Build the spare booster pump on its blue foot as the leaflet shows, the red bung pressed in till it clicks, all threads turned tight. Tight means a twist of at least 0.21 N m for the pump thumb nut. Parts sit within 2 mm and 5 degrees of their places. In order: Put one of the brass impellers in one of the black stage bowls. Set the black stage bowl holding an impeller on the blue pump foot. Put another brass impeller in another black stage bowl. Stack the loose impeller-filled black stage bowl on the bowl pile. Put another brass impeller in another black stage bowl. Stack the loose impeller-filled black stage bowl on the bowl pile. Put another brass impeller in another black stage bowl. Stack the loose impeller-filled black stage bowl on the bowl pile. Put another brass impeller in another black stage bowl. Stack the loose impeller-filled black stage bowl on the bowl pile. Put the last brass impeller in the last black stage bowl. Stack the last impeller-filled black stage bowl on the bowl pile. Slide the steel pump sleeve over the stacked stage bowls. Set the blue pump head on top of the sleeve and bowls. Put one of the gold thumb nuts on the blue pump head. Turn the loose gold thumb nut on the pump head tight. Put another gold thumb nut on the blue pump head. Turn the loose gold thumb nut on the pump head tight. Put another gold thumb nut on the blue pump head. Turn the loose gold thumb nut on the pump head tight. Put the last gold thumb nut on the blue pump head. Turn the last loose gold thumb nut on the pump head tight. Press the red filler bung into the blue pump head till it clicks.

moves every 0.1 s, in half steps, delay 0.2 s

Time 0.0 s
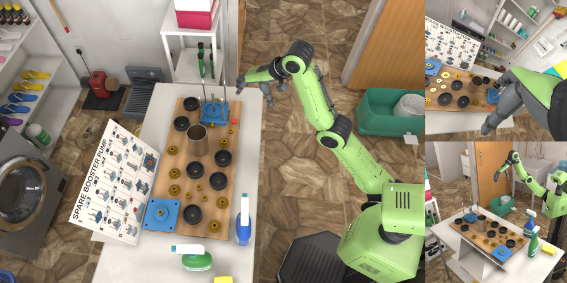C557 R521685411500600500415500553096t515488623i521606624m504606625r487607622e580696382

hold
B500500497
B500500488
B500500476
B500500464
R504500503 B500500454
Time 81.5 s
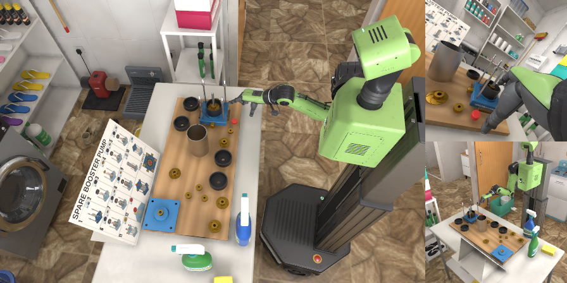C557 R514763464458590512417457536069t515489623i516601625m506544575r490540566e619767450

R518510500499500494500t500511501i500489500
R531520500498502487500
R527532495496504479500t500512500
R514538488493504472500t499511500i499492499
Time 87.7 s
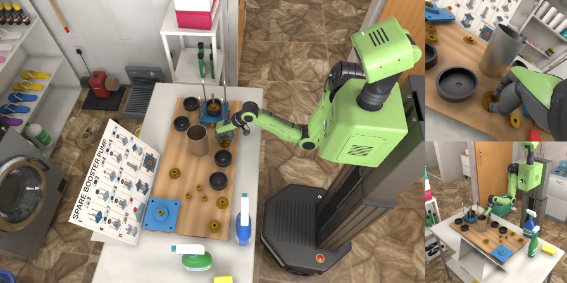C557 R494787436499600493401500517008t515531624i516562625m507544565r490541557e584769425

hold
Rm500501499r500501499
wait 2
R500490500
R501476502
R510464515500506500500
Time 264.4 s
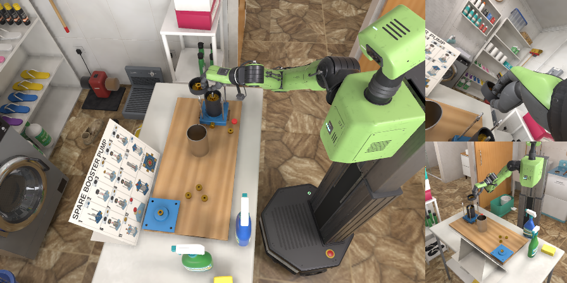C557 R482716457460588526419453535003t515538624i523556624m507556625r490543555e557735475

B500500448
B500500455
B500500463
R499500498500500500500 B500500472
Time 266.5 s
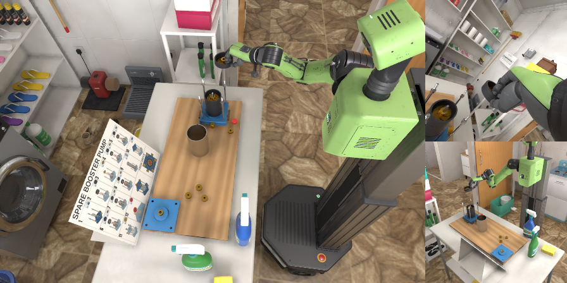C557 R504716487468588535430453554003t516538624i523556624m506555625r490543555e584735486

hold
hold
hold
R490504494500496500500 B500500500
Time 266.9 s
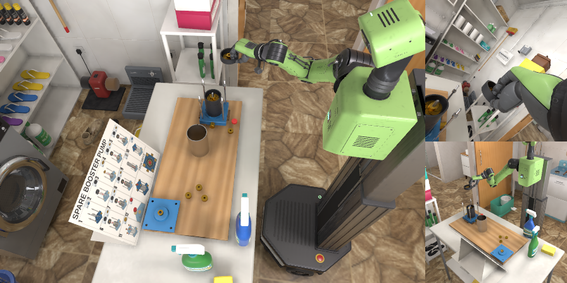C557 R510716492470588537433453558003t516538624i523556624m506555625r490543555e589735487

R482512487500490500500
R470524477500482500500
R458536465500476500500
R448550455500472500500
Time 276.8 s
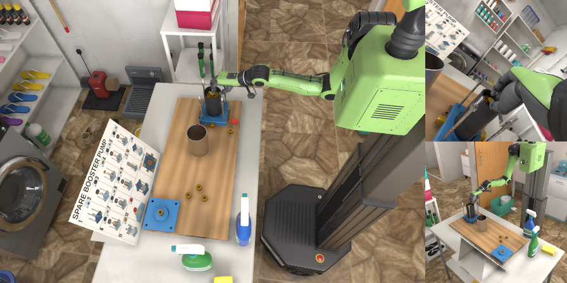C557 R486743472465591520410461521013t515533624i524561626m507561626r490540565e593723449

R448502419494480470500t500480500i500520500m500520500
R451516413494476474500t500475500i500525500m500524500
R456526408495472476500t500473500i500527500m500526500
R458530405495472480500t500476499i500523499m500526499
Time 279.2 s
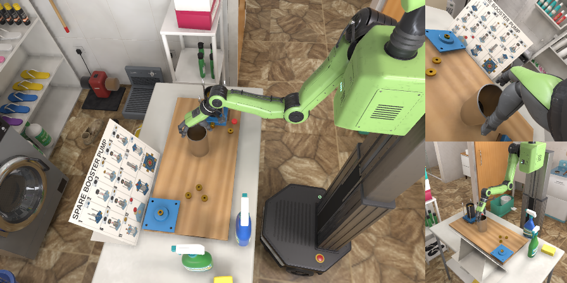C557 R465757429499600507401500485096t515487623i524606624m507606625r490540565e561716422

hold
hold
Rt500509501i500493501m500495500
R500500500t500516501i500486501m500487500
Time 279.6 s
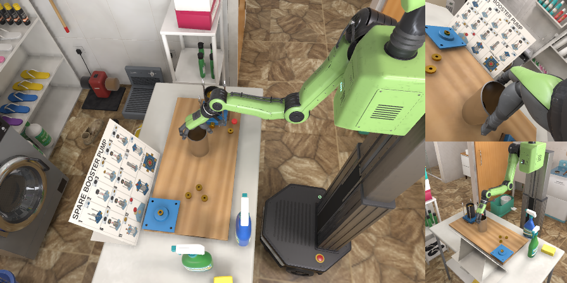C557 R465761429499600507401500485096t515487623i524606624m507606625r490540565e561716423

Rt500514501i500486500m500487500
Rt500506500i500496500m500494500
hold
Rt500514501i499493501m500494500r500500499
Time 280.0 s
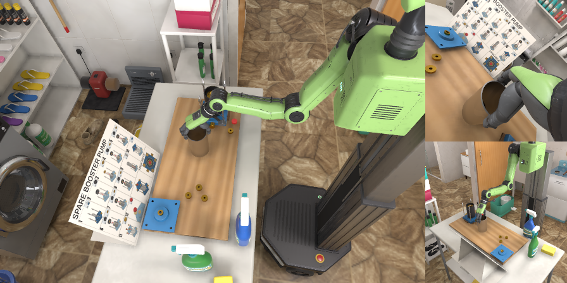C557 R465761429499600507401500485083t515498624i524595625m507596625r490540565e561716423

Rt501525500i499487501m499488500r500500497
Rt501533499i499483501m499485500
Rr500500497
Rm500486499r500500497
Rt502532498
Rr500500497
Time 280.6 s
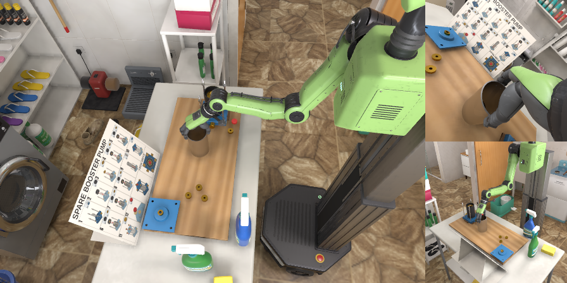C557 R465761429499600507401500485080t515499624i524595625m506595625r490540562e561716423

hold
R500496500m500485499r500501497
R497486499
R496468500t501530498m500486499
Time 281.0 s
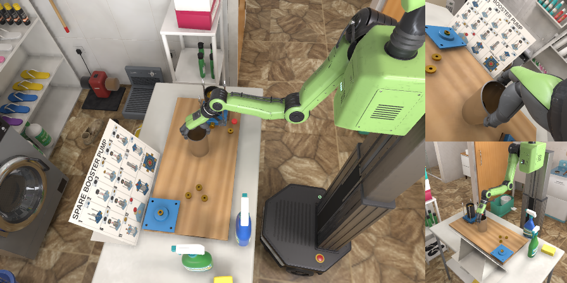C557 R465761429499600507401500485080t515500624i524595625m506595625r490540559e561716423

R496444502500498500500r500501499
R499422503
R500406513500502500500t501529499m500487499r500501499
R498398528500506500500t501528499i498485501r500501499
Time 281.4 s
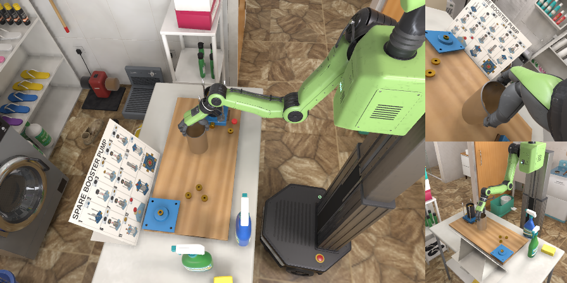C557 R465752429499600507401500484080t515500624i524595625m506595625r490542557e560716423

R501398542500512500500t501527499
R505402554500516500500
R508408561500520500500
R511412566500524500500
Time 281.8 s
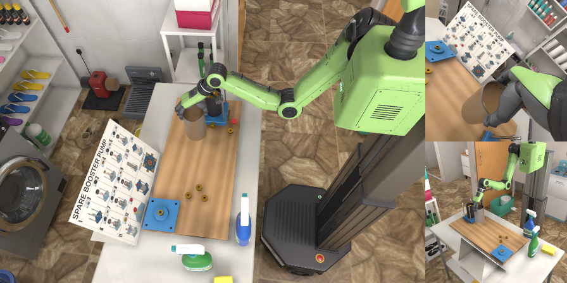C557 R465731436499600507400500490080t515500624i524595625m506595625r490543556e555713426

R516416571499526498500
R522420574501530497500
R531432579500532500500
R536448580500534500500
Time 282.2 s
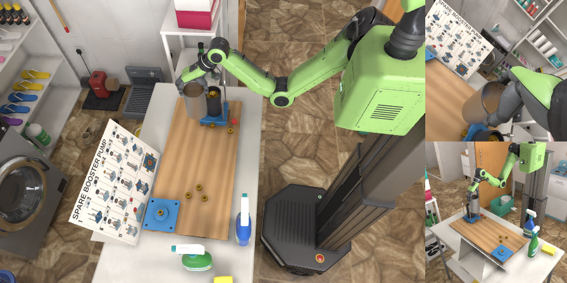C557 R467713450501600506400501509080t515500624i524595625m506595625r490543556e549708436

R540472578500534500500
R541496576500534500500
R542524569500532500500t500526499m501488499
R540542561502528499500
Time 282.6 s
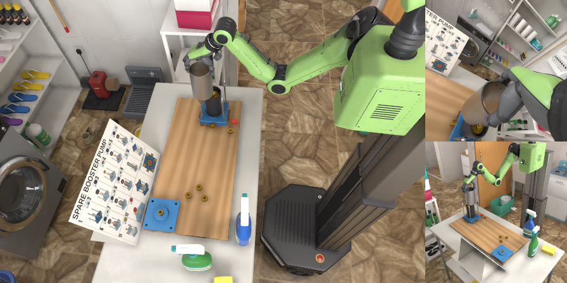C557 R475704467502600506406500534080t515500624i524595625m506595625r490543556e549705449

R528548542502520499500
R515544521500510500500
R508530507
R503516501
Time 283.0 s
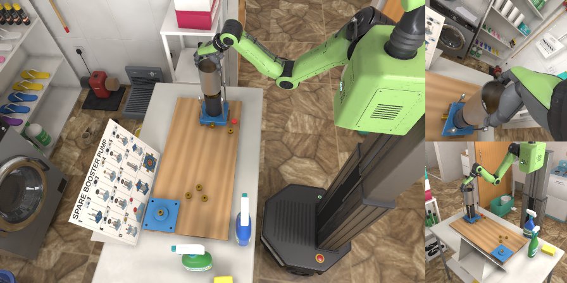C557 R482713478504600505413500550080t515500624i524595625m507595625r490543556e558709457

hold
hold
hold
hold
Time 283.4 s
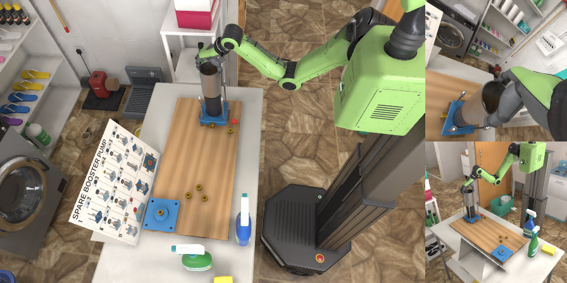C557 R482717478504600506414500551080t515500624i524595625m507595625r490543556e561711458

hold
hold
hold
R501498497
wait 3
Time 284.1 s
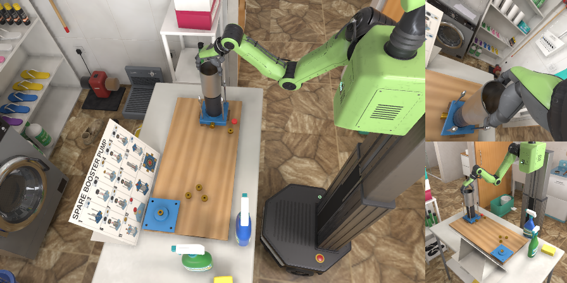C557 R482717478504600506414500551080t515500624i524595625m507595625r490543556e561711458

R501506497500498500500
R503512496502496499500
R503514496
R503512496
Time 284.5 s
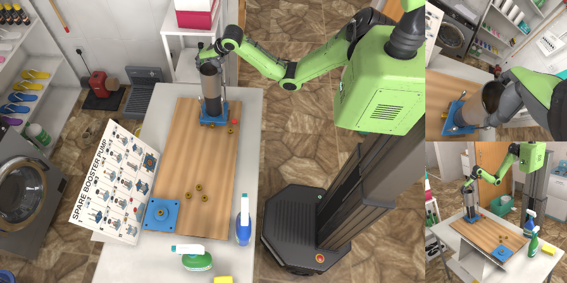C557 R482719478504600506413501549080t515500624i524595625m507595625r490543556e562711457

R502510499
R502508499
hold
hold
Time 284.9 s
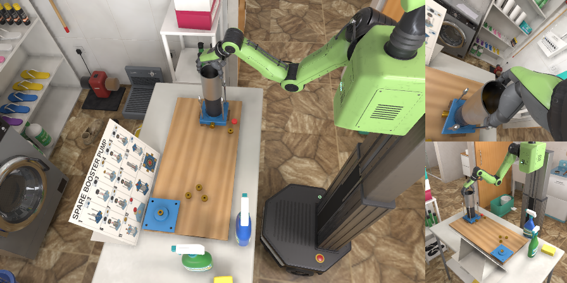C557 R483721478504600506413500549080t515500624i524595625m507595625r490543556e564712457

hold
R499514498500498500500
R499530498
R500544500500498500500
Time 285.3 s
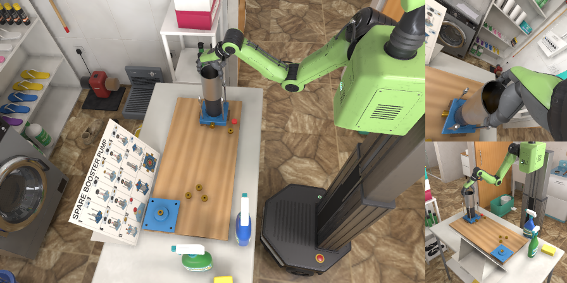C557 R483722478504600506413500549080t515500624i524595625m507595625r490543556e564712457

R500550500500496500500t502526499
R502556499500496500500
R502556499500496500500
R502554499500496500500
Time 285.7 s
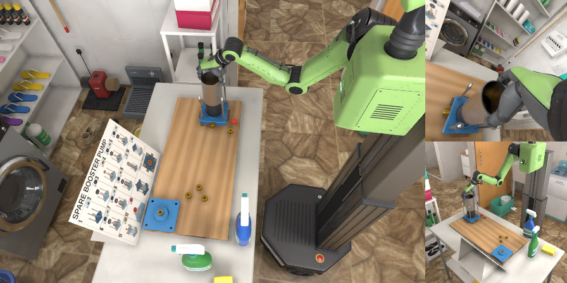C557 R483732478504600506412501547080t515500624i524595625m507595625r490543556e568715455

R500554500501496502500
R500550500501496502500
R502546499
R501530497500498500500
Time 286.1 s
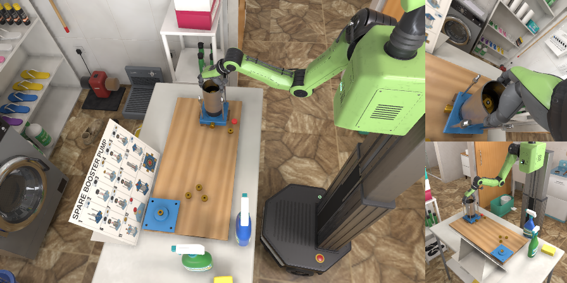C557 R483744478504600507410500544080t515500624i524595625m507595625r490543556e572717454

R501516497
hold
hold
R500498500
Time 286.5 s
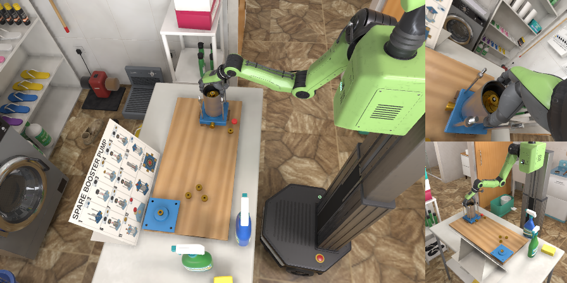C557 R483751478504600507410501543080t515500624i524595625m507595625r490543556e574718453

hold
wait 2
R499500498
R500504500
R502508499
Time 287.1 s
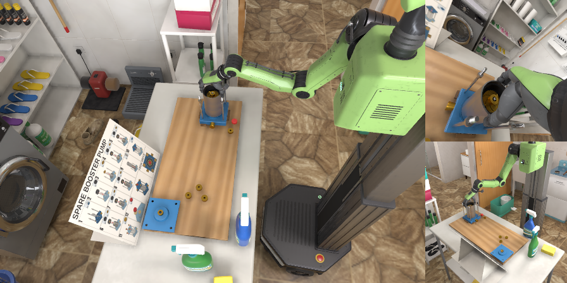C557 R483751478504600507410501543080t515500624i524595625m507595625r490543556e574718453

R502508499500498500500
R499506498
R499504498t500526499i499485501
hold
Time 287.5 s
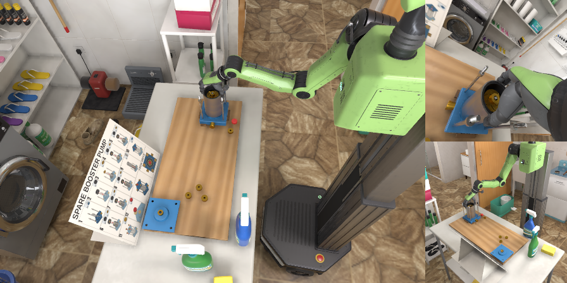C557 R483753478504600507410501543080t515500624i524595625m507595625r490543556e574718452

hold
hold
R502500499t500513501i499493501m500494500
Rt501500500i499500500m500499500
Rt500499500i500502500m500501500
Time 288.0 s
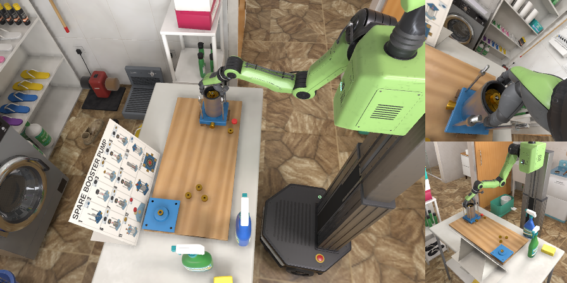C557 R483753478504600507409501542080t515500624i524595625m507595625r490543556e574718452

Rt500498500i500503500m500503500
Rt500497500i500504500m500504500
Rt500492500i500506500m500508500r500499502
Ri500504500m500506500r500499505
Rt500496500m500502500r500499506
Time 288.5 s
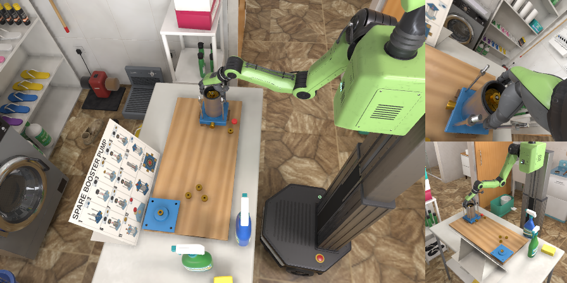C557 R483753478504600507409500542087t515497624i524599625m507599625r490543556e575718452

Rr500499505
Rr500499505
Rt500501500r500499504
hold
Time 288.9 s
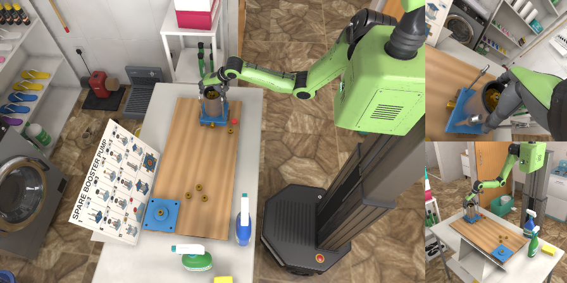C557 R483753478504600507409501542096t515490624i524603625m507603625r490541562e575718452

hold
Rr500500501
hold
R498488501
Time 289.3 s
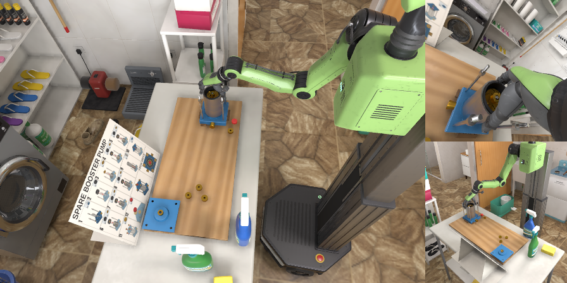C557 R483753478504600507409501542096t515491624i524603625m507603625r490540566e575718452

R496468500500502500500
R497446504500504500500t500505501i500498500m500499500
R502428508500508500500t500511502i499495501m500496500r500500499
R515424526500516500500t500505501i500498500m500498500r500499500
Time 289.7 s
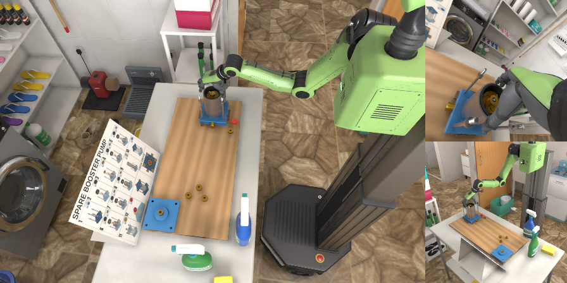C557 R482749478504600507410500543096t515491624i524603625m507603625r490540566e574718453

R532436551503526501500t500509501i500496501m500495500r500500498
R546452569503532501500t500496499i500500499m500499500r500500501
R554466576505536502500
R556474579506536504500i500501499r500500501
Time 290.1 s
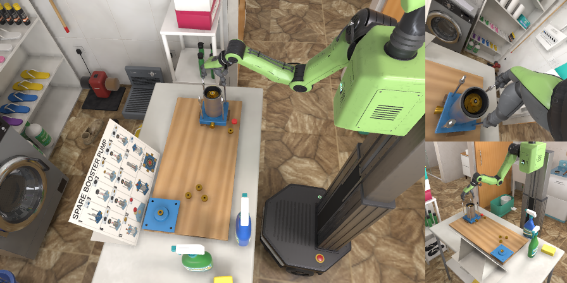C557 R487734486504600507417499556083t515500625i524599626m507599625r490540565e572715459

R555476578507536505500i500501500
R554474576508534507500
R554476576510534506500
R554472576511534508500
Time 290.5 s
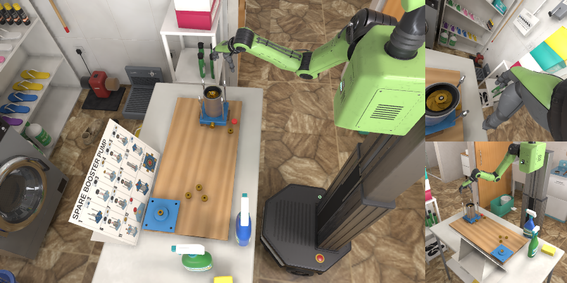C557 R500728504502599511437493578090t515495624i524600625m507599625r490540566e583710475

R553468574513534512500
R552462572513532513500
R550456569515530512500
R548452563516528514500
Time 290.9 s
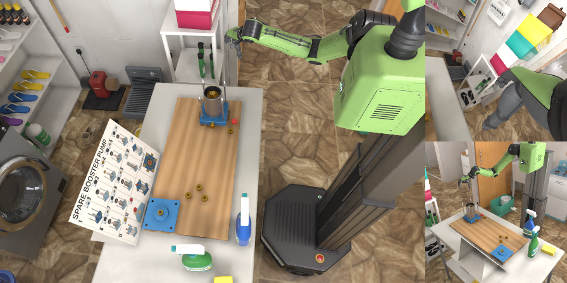C557 R509722518499598518457483588090t515495624i524600625m507599625r490540566e590705484

R542450557517526516500
R533456548513522513500
R524466535510516511500
R514478520507508505500
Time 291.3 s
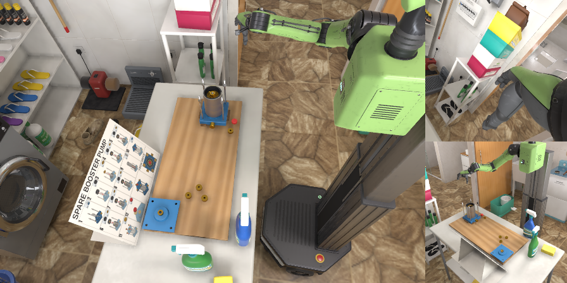C557 R518712532492595530478469592090t515495624i524600625m507599625r490540566e599694495

hold
hold
R502500499500500500500
hold
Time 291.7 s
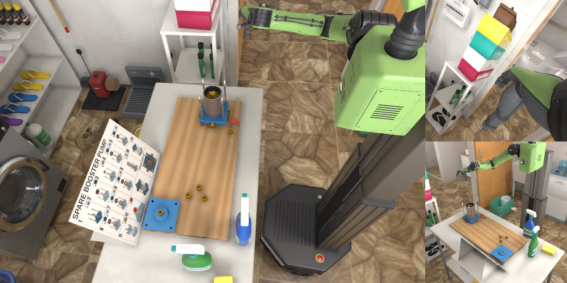C557 R521708536491593535484464592090t515495624i524600625m507599625r490540566e602689498

R500498500
B500500502
R499500498 B500500507
B500500515
B500500524
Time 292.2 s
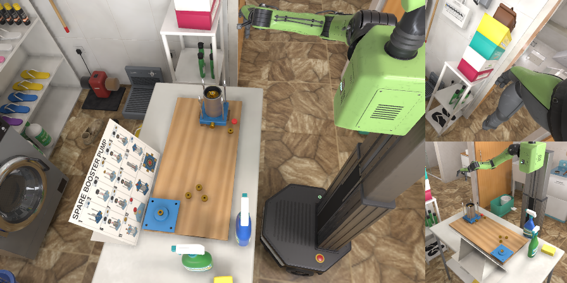C557 R521708536491593535484464592090t515495624i524600625m507599625r490540566e602689498

B500500533
R497500499 B500500540
B500500547
R499498498 B500500553
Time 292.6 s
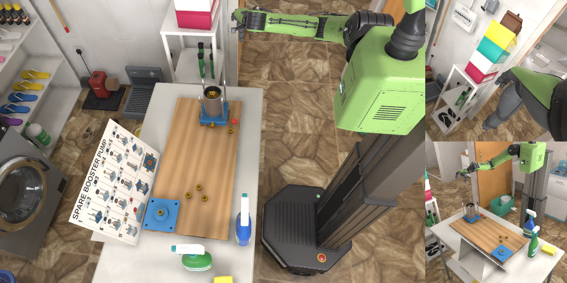C557 R511708530488593534478464591090t515495624i524600625m507599625r490540566e595689498

R499498498 B500500560
B500500565
R498500496 B500500570
B500500574
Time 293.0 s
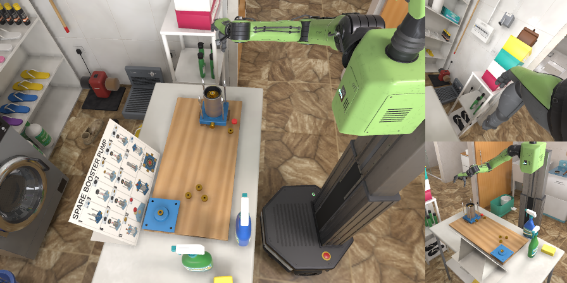C557 R489708513483593531464464586090t515495624i524600625m507599625r490540566e577689494

B500500578
B500500580
B500500582
B500500584
